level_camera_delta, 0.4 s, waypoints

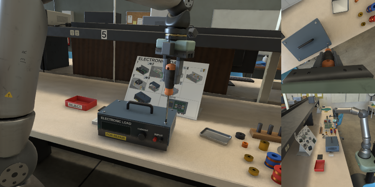R 105 129 577, 0 100 1, 73 0 -68, 32. Base. Camera 388, 2 30 95, 100 -6 0

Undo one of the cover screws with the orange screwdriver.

R498501502500391499490 B500500500
